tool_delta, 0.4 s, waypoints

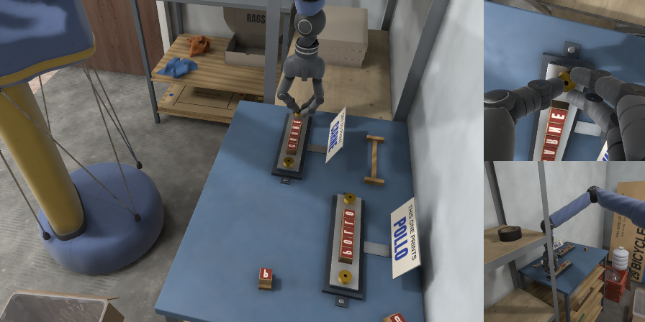R 163 704 939, -1 100 0, 100 1 -9, 4, tips 0 -11 172, 15 16 176, -15 14 176. Base. Camera 761, -1 70 71, 100 1 0

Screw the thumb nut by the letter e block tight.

R502498505500500526529t500481506i500509502m500512502 B500500500
